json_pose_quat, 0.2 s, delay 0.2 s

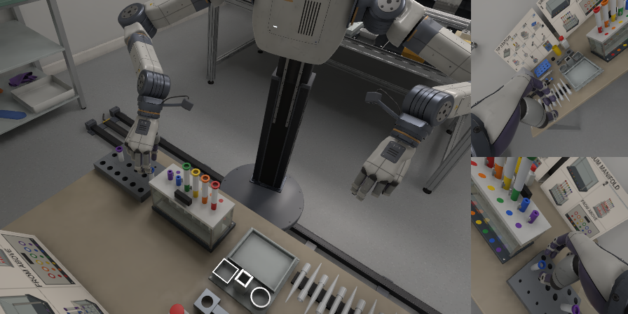R 560 -254 905, 0 0 -100, 99 16 0, 36, tips 15 21 124, 24 72 126, 7 73 125, -10 40 66, -21 39 59. L 519 300 1043, 0 0 -100, -94 35 0, 16, tips 15 -31 124, 24 -62 125, 7 -63 125, -10 -40 66, -21 -39 59. Camera 1085 157 1593, -68 -20 -71, -37 92 9
{"right": {"position": [0.560, -0.254, 0.905], "rotation": [0.000, 0.650, 0.760, -0.001], "gripper": 0.036, "thumb": [0.015, 0.021, 0.124], "index": [0.024, 0.072, 0.126], "middle": [0.007, 0.073, 0.125], "ring": [-0.010, 0.040, 0.066], "little": [-0.021, 0.039, 0.059]}, "left": {"position": [0.519, 0.300, 1.043], "rotation": [0.001, -0.572, 0.820, -0.002], "gripper": 0.016, "thumb": [0.015, -0.031, 0.124], "index": [0.024, -0.062, 0.125], "middle": [0.007, -0.063, 0.125], "ring": [-0.010, -0.040, 0.066], "little": [-0.021, -0.039, 0.059]}}

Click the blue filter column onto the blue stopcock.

{"right": {"position": [0.560, -0.254, 0.892], "rotation": [-0.003, 0.650, 0.760, 0.001], "gripper": 0.029, "thumb": [0.015, 0.027, 0.124], "index": [0.024, 0.066, 0.126], "middle": [0.007, 0.067, 0.125]}, "left": {"middle": [0.007, -0.062, 0.125]}}
